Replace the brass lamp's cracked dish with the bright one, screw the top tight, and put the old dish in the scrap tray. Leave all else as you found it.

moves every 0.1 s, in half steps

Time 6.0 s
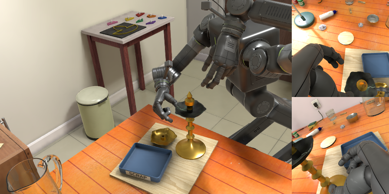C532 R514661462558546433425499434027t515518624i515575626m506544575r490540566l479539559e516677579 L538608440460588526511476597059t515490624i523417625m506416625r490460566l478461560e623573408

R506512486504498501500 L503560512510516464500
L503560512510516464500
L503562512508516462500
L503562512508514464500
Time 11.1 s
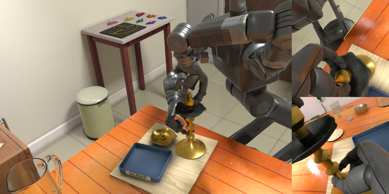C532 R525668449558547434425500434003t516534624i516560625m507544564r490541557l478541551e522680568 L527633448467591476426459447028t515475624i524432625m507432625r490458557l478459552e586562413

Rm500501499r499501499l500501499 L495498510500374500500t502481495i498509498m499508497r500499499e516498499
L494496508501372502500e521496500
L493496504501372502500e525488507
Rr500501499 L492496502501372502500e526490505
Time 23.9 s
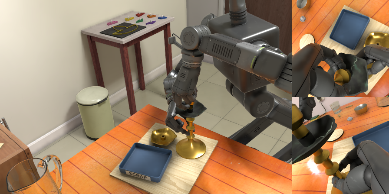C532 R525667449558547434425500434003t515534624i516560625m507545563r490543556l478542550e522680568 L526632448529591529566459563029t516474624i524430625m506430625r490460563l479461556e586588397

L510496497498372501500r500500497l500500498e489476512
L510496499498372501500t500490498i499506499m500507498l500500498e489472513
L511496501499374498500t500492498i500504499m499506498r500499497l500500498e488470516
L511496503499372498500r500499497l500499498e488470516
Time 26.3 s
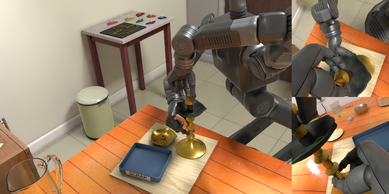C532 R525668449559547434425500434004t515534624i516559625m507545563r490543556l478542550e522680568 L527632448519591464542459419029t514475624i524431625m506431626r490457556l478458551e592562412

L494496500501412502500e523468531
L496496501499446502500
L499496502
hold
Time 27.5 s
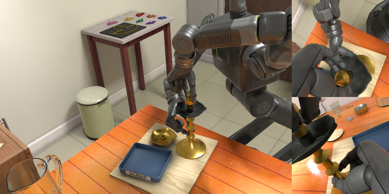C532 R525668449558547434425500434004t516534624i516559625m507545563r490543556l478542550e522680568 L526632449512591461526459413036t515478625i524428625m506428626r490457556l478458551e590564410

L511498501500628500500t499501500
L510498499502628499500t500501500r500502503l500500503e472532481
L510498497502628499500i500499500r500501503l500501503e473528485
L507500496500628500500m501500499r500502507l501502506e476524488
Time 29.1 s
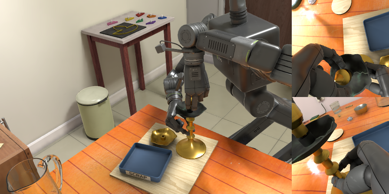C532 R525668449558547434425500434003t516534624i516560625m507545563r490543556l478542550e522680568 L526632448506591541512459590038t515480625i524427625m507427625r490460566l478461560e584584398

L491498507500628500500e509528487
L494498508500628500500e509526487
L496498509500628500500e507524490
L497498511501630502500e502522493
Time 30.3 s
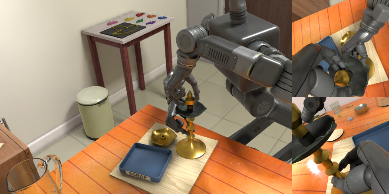C532 R525668449558547434425500434003t516534624i516560625m507545563r490543556l478542550e522680568 L526632448539591487586459471038t515480625i524427625m507427625r490460566l478461560e584592395

L502498501500494500500t500494500i500505500m500505500
L502498499500484500500
L501498498498458501500i500505500m500505500
L501498498498432501500t501497499i500501499m500501499l501500499
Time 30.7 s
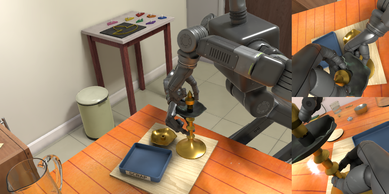C532 R525668449558547434425500434003t516534624i516560625m507545563r490543556l478542550e522680568 L526632448541591495590459488031t515476625i524431626m507430626r490460566l478461560e585592395

L503498495500404500500t501491498i499503499m499504498r500499498l501499498e507492502
L502498493500386500500t502486496i499505498m499506497r500500497l501500497
L504496493500374500500i499506499l501500497
L507496494498374501500t501487497i499507499m500508498r500500497l501500497e496478509
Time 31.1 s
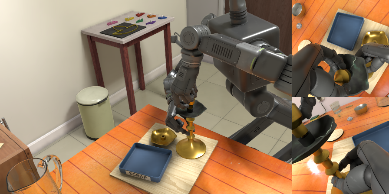C532 R525668449558547434425500434003t516534624i516560626m507545563r490543556l478542550e522680568 L526632448532591526572459556029t516474624i524430625m506429625r490460563l479461557e586589396

L507498496498372501500r500500497e492478509
L510498497500372500500t500488497r500500497l500500498e489474513
L510496499500374500500r500500497l500500498e489472513
L513498501499374498500e488468518
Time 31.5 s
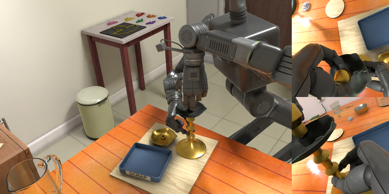C532 R525668449559547434425500434004t516534624i516560625m507545563r490543556l478542550e522680568 L526632448501591541503459591029t516474624i524431625m507430625r490460560l479461554e585584398

L511498503499372498500r500499497l500499498e494454523
L512496505500372500500e496456524
L511496509500374500500e496462522
L509498510500372500500r500499499l500499499e493472519
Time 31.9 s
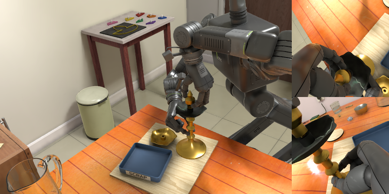C532 R525668449559547434425500434004t516534624i516559625m507545563r490543556l478542550e522680568 L527632448469591526431459559029t516475624i524431625m507430625r490459557l479460552e584576403

L508498512499372498500e495472518
L506498513500374500500e500476515
L504498513502372499500t499487497m500506498r500499499l500499499e504478513
L502496514502372501500e506488507
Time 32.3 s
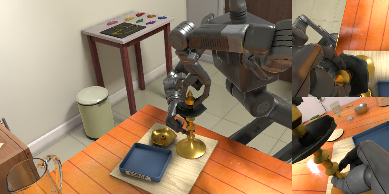C532 R525668449559547434425500434004t516534624i516559625m507545563r490543556l478542550e522680568 L527632448460591492410459484029t515475624i524432625m507431625r490458557l478458551e583571406

L500496515502372499500e507492504
L496498514500374500500e512490505
L493498512501374502500e519484509
L493496510501374502500e526480509
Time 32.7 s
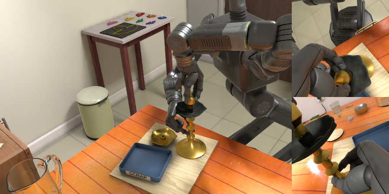C532 R525668449559547434425500434004t516534624i516559625m507545563r490543556l478542550e522680568 L527632448481591464455459421029t514476624i524432625m507431625r490458556l478458551e585568408

L492496509501372502500e529476513
L489496505501374502500e532472518
L488498503501372504500e534468524
L490496501501374504500e536462531
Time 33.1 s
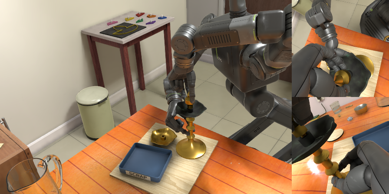C532 R525668449558547434425500434004t516534624i516560625m507545563r490543556l478542550e522680568 L527632449515591462533459415029t513475624i524432625m507431625r490458556l478458551e591562412

L492496500501390502500t503486497i499505499m499506498r499499499e531460537
L494498500501412502500e523464537
L496498499501446502500
Rt500519493
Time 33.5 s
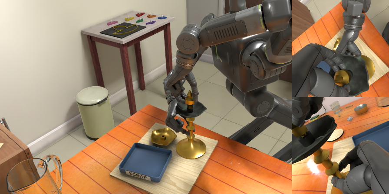C532 R525668449558547434425500434003t516534624i516560626m507545563r490543556l478542550e522680568 L526632448532591475571460443029t514475624i524432625m506430625r490457556l478458551e595555419

hold
hold
L501498502500504500500t501493499i500503499m500503499
R501504502 L501498504500512500500t499500500i500500501m500500501
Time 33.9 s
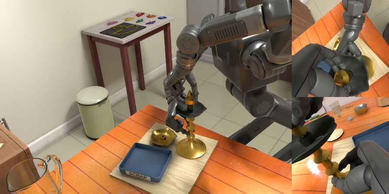C532 R525668449558547434425500434003t516534624i516560626m507545563r490543556l478542550e522680568 L526632448531591474570460442030t514476624i524431625m506430625r490457556l478458551e596555419

L501498504500532500500t500501500i500499500m500499500
R501506502 L504498505500556500500t500501500i500498500m500498500
L506498507500586500500t500502499i500498499m500497499
L508498506500608500500t499502500i500497500m500497500e470544461
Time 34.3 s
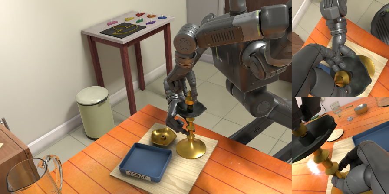C532 R525668449558547434425500434003t516534624i516560626m507545563r490543556l478542550e522680568 L527631449517591463538460417035t515478624i524429625m506428625r490457556l478458551e593559414

L509500504500620500500t499503500i500497500e467544466
L509500502500622500500e469536473
L508500500500624500500i500498500r500501502l500501501e472530481
L508498498500622500500t500501500r500501504l500502504e475524484
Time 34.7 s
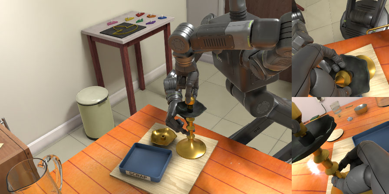C532 R525668449558547434425500434003t516534624i516560626m507545563r490543556l478542550e522681568 L527632449483591463462460417039t514480624i524426626m506426625r490458557l478459551e587567408

L509500495500622500500t501500500r500502507l501503504e478522488
L507498496501620498500l501501505e479518492
L503498495504614491500m500499500r500500503e472516496
L498498494504608484500r500500502l500500503
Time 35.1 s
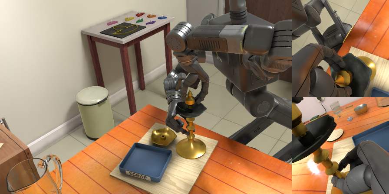C532 R525668449558547434425500434003t516534624i516560626m507545563r490543556l478542550e522681569 L527632448465593488412463470040t515480624i524426626m506426625r490459563l478460557e582571406

L496498495503606480500r500500502
L497498497500606479500r500500502e458502512
L496496499496604478500r500500502l501500502
L496498499492606479500
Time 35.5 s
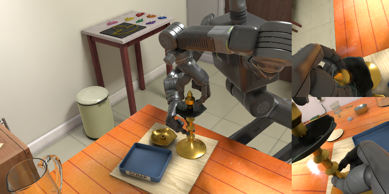C532 R525668449558547434425500434003t516534624i516560626m507545563r490543556l478542550e522680569 L527632448479597509411477539040t515480624i524426626m506425625r490459565l478461559e574571408

L496498501489606482500e466496518
L497498503485606485500e478488519
L497498505482604488500e492478521
L497498505481602491500
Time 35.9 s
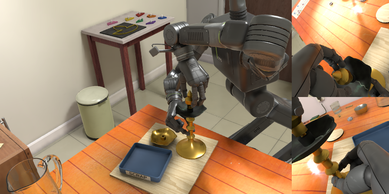C532 R525668449559547434425500434003t516534624i516560626m507545563r490543556l478542550e522680569 L527632448496600508460491591040t515480624i524426626m506425625r490459566l479461560e570569412

L499498504481590493500
R500504500 L501498504484572496500e518482505
L501498504491542498500
hold
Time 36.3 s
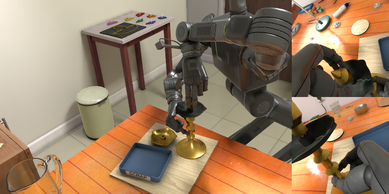C532 R525668449558547434425500434003t516534624i516560626m507545563r490543556l478542550e522680568 L527632448500600500501500600040t515480624i524426626m506425625r490459566l479461560e572566414

L501498502500502500500
hold
L501498502
Lt500495500i500505500m500505500
L501498504500498500500
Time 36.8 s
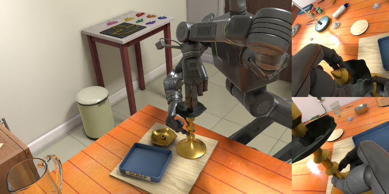C532 R525668449558547434425500434003t516534624i516560626m507545563r490543556l478542550e522680568 L527632448500600500501500600035t515478624i524428626m506428625r490459566l479461560e572566414

L501498504500494500500i500506500m500505500
L501498502500490500500t500496500i500505500m500505500
L501498502500478500500t500496500i500501500
L501498502500460500500t500497499i499503499m500502499l500500499
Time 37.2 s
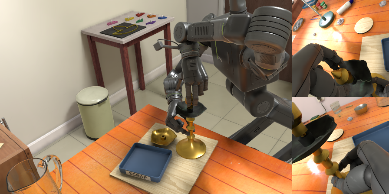C532 R525668449558547434425500434003t516534624i516560626m507545563r490543556l478542550e522680568 L527632448500600500490500599029t515475625i524431626m506431626r490459566l479461560e571565415

L499500504500438500500t501492498i499505498m500503498r500500497l500500498
L501500504500416500500t501487497i499508498m500506498l501500497
L501498502500404500500m500506498r500500497
L501498502500402500500i499509498m500507498r500500497l501499497e480498516
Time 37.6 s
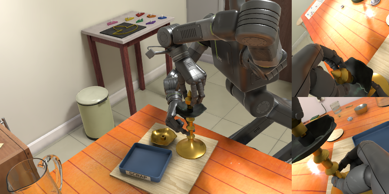C532 R525668449559547434425500434003t516534624i516560626m507545563r490543556l478542550e522680568 L526632448500600500436500577027t515473624i524432625m506432625r490459563l479461557e566562420

L501498502500400500500
L502498501500402500500t502488497r500500497l500500498e493506498
L502498501500402500500r500499497l500500498e500520477
L503498503500402500500e508526469
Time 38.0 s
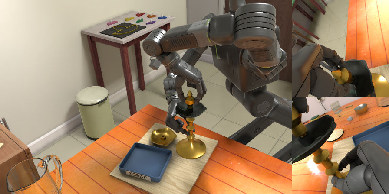C532 R525668449559547434425500434003t516534624i516560626m507545563r490543556l478542550e522680568 L526632448500600500402500519027t515474624i524432625m506433625r490459559l479460554e564563420

L502498501500400500500r500499497l500499498
L503498503500400500500
L503498503500414500500
L503498503500440500500i499506499r500499499l500499499
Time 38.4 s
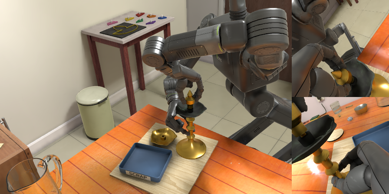C532 R525668449559547434425500434003t516534624i516559626m507545563r490543556l478542550e522680568 L526632448500600500410500456027t515475624i524433625m506433625r490458557l478459552e570566415

L503498503500460500500
L501498504500468500500
L503498503500468500500
L503498503498468501500e523508485
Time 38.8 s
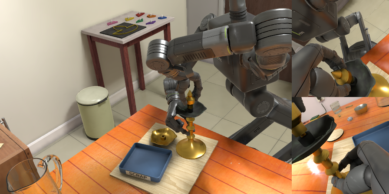C532 R525668449559547434425500434003t516534624i516559626m507545563r490543556l478542550e522680568 L526632448500600500423500436027t515475624i524433625m506433625r490458556l478458551e574566413

L503498503498454501500
L503498503500430500500
L503498503501410502500t502485496m500504498r500499499
L503498503501402502500
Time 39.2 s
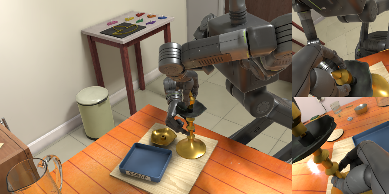C532 R525668449559547434425500434003t516534624i516559626m507545563r490543556l478542550e522681568 L526632448500600500465500406027t515475624i524433625m507433625r490457556l478458551e584567409

L503498503500400500500
L503498503500402500500
L504498505498402501500
L504498505498400501500
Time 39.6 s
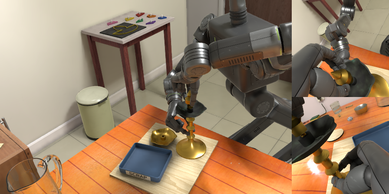C532 R525668449559547434425500434003t516534624i516559626m507545563r490543556l478542550e522681569 L526632448501600500533500406027t514475624i524433625m507433625r490457556l478458551e602566408

L504496505498410501500
L504496505499424502500e560458549
L501494504499446502500e542472536
L501492504498468501500t505485497m499505499e526488519
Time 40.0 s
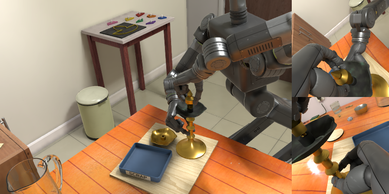C532 R525668449558547434425500434003t516534624i516560626m507545563r490543556l478542550e522680569 L527632448500600501573500432027t513475624i524433625m507433625r490457556l478458551e613558417

L501490504498486501500e513496509
hold
L502490506
L502490506t505487496
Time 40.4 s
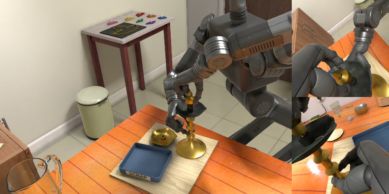C532 R525668449559547434425500434004t516534624i516559625m507545563r490543556l478542550e522680569 L527631448500600501576500435027t514474624i524433626m506433625r490457556l478458551e615558418

Lt505488497m500504498
Lt504489497i499505498
Lt504488497
L501498502500500500500t504487497
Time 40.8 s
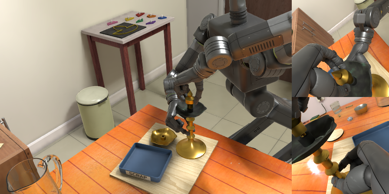C532 R525668449559547434425500434004t516534624i516559625m507545563r490543556l478542550e522680569 L527631448500600501576500435027t515475624i524433625m506433625r490457556l478458551e615558418

hold
L501496504
hold
L501498502500500500500
hold
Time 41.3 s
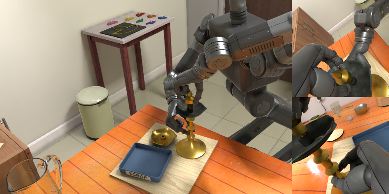C532 R525668449558547434425500434004t516534624i516559626m507545563r490543556l478542550e522680569 L526632448501600502577501436027t515474624i524432625m506433625r490457556l478458551e615558418

hold
hold
L501498502500500500500
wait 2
Lt502488497i499507499
hold
L501496504498502501500t501493498i499504499m500502499
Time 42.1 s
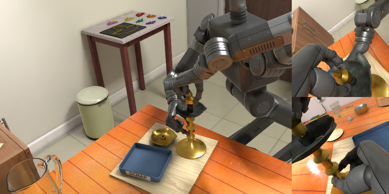C532 R525668449558547434425500434003t516534624i516559626m507545563r490543556l478542550e522680569 L527632448501600502577501436027t516474624i524432626m506433625r490457556l478458551e615558417

L502490506496504501500t500499500i500500499m500501500
L502488508496508501500t500501500i500499500m500499500
R501506502 L502490506499512502500t501501500i500498500m500498500
L501494504499526502500t501501500i500497500m500498500
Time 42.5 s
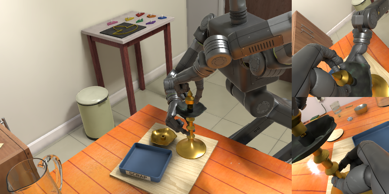C532 R525668449558547434425500434003t516534624i516560626m507545563r490543556l478542550e522680569 L527630448500600500573500431031t515477624i524430625m506431625r490457556l478458551e615558417

Rt499520492 L501498502500550500500t501502500i500497500m500497500
R500506500 L500500500499576498500t500504500i500496500m500496500r500501502l500501501
L499500498499600498500r500502506l500500503
L498500501500614500500r500501504l500501504
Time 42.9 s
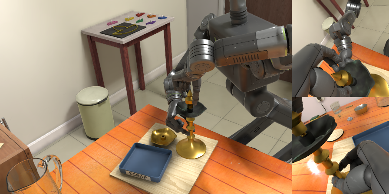C532 R525668449558547434425500434003t516534624i516560626m507545563r490543556l478542550e522680569 L527630448500600500524499403039t516480624i524426625m506427625r490458560l478459553e605568407

L499500502500620500500t499501500m501499500r500503504l501503504
L501500502500624500500r500502504l501502504
L501500502500622500500l501501504
L501502502499622498500
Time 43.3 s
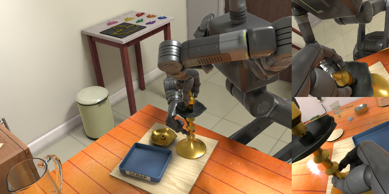C532 R525668449558547434425500434003t516534624i516560626m507545563r490543556l478542550e522680569 L527631448499600500443499418040t515481624i524426625m507426625r490461564l479461558e583569408

L501500504499620498500r500500502
L501500502499622498500e426496534
L501500502500620500500r500499501
L502500501500620500500
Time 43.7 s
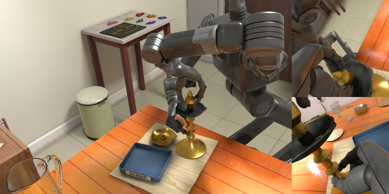C532 R525668449559547434425500434003t516534624i516560626m507545563r490543556l478542550e522681568 L527631448500600500401500489040t515481624i524426625m507426625r490460566l479461559e568567414

L503498503500622500500
L501500502500622500500e481498514
L501500502500622500500
L501500502500620500500
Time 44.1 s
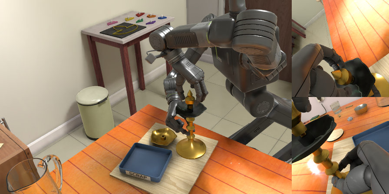C532 R525668449559547434425500434003t516534624i516560626m507545563r490543556l478542550e522681568 L527632448500600500426500568040t515481624i524426625m507426625r490460566l479461559e564567418

L502498501500620500500
L502498501500614500500e535494486
L502500501498598501500
L501498502498572501500
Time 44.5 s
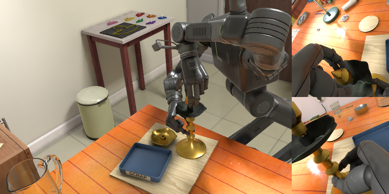C532 R525668449558547434425500434003t516534624i516560626m507545563r490543556l478542550e522680568 L527632448500600500492500600040t515481624i524426625m507426625r490460566l479461559e570566415

L501500502500538500500
hold
hold
hold
L501498504t500497500i500502500m500502500
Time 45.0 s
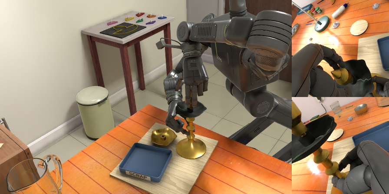C532 R525668449558547434425500434003t516534624i516560626m507545563r490543556l478542550e522680568 L527632448500600500501500600040t515481624i524426625m507426625r490460566l479461559e572567413

L499498504499496498500t500494500i500505500m500505500
L499498504500492500500
L501498502500484500500t500495500i500505500m500505500
L501498502500468500500t500499500i500501500m500501500
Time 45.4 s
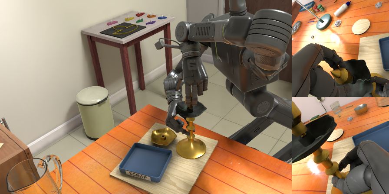C532 R525668449558547434425500434003t516534624i516560626m507545563r490543556l478542550e522680568 L527632448500600500496500600030t515475624i524430625m507430625r490460566l479461559e571566414

L501498502500450500500t500496499i500502499m500503499r500500499l500500499e476492519
L501498502500426500500t501490497i499505499m499505498r500500497l500500498
L501498502500410500500t501487497i499506499m499507498l501500497
L501498502499402498500i499506499r500500497e474494520
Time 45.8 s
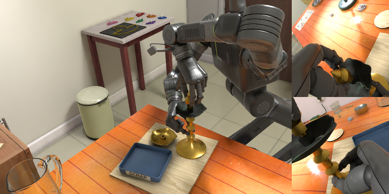C532 R525668449559547434425500434003t516534624i516560626m507545563r490543556l478542550e522680568 L527632448500600500451500587027t515473624i524431625m506431625r490460563l479461557e566564418

L502498501499400498500t501487497i499508498m500507498r500500497l501499497
L502498501500400500500
L503498503500402500500m500507498r500500497l500500498
L503498503500400500500r500500497l500500498e509506489
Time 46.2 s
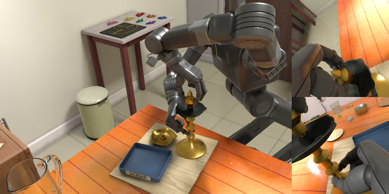C532 R525668449559547434425500434003t516534624i516560626m507545563r490543556l478542550e522680568 L526632448500600500407500535026t515473624i524432625m506432625r491460560l479460554e564563420

L503498503500400500500e516522470
L503498503500402500500e526528459
L503498503500402500500m500506498r499499498l500499498
L503498503500400500500
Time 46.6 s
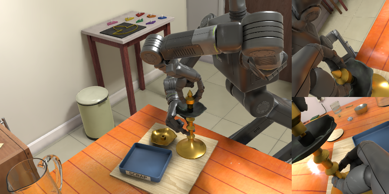C532 R525668449559547434425500434003t516534624i516559626m507545563r490543556l478542550e522680568 L526632448500600500406500467026t516474624i524432625m506433625r490460558l479460552e569567414

L503498503501400502500e560512464
L503498503501400502500t500486496i499506499r500498499l500499499
L503498503501400502500
L504498505500400500500
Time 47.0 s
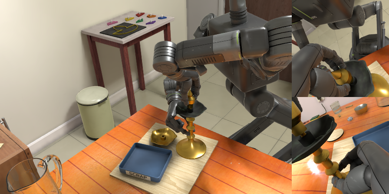C532 R525668449559547434425500434003t516534624i516559626m507545563r490543556l478542550e522680569 L526632448500600500449500414027t514474624i524433625m507433625r490458556l478459551e582569408

L504498505500400500500
L503498503501400502500e595512483
L503498503501400502500
L502498506499402502500
